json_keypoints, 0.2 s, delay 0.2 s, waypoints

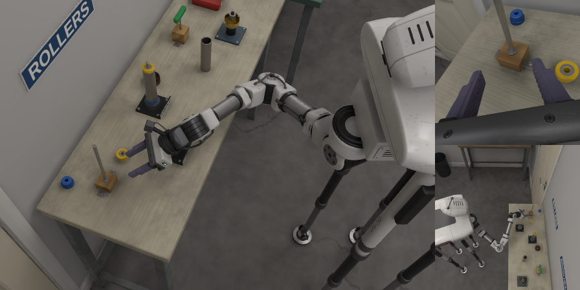R 836 -20 103, 82 18 -55, 20 -98 -1, 60. Base. Camera 653 649 1224, -5 -55 -84, -100 3 4
{"arm": {"points": [738.0, -40.9, 169.1, 827.8, 19.6, 103.6, 844.0, -59.1, 102.4]}, "base": [0.0, 0.0, 0.000]}

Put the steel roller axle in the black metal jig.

{"arm": {"points": [753.8, -39.8, 163.2, 843.6, 20.7, 97.5, 859.9, -58.1, 96.6]}, "base": [0.3, 0.5, 0.000]}
